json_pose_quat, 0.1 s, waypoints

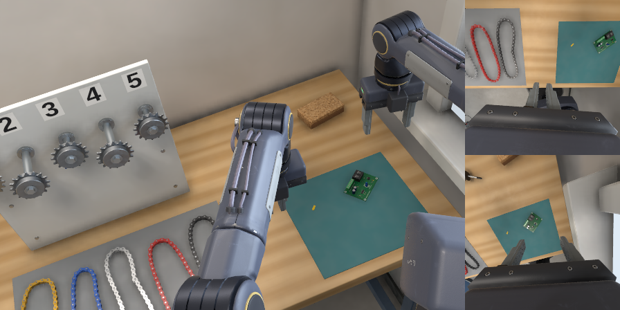R 395 -424 200, -1 0 -100, -54 -84 0, 72. L 408 -121 205, 1 -1 -100, -43 -90 0, 14. Camera -32 221 1007, 56 -34 -75, -64 -76 -13
{"right": {"position": [0.395, -0.424, 0.200], "rotation": [0.000, 0.959, -0.282, -0.004], "gripper": 0.072}, "left": {"position": [0.408, -0.121, 0.205], "rotation": [0.002, 0.975, -0.220, 0.008], "gripper": 0.014}}

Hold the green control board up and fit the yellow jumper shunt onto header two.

{"right": {"position": [0.412, -0.427, 0.147], "rotation": [0.001, 0.914, -0.406, -0.001]}, "left": {"position": [0.428, -0.185, 0.154], "rotation": [0.007, 0.935, -0.354, 0.017]}}
